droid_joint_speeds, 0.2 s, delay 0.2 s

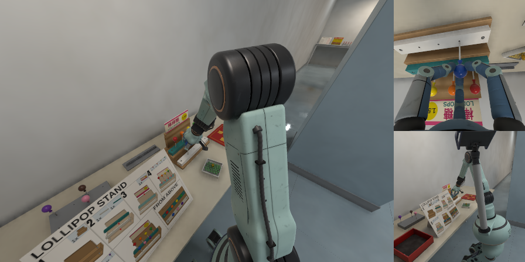R joints 34 11 120 52 24 -132, 430 -223 133, 46 -2 -89, 51 82 25, 20, tips 0 -16 146, 17 10 146, -15 9 146. Torso joints 232. Base. Camera 32 146 670, 52 -58 -63, -75 -67 0

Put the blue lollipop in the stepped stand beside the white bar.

[0.00, 0.03, 0.01, 0.08, -0.03, -0.08, 0.97, 0.000, 0.000, 0.000, 0.000, 0.000, 0.000, 0.000, 0.000, 0.000, 0.000, 0.000, 0.000, 0.00]
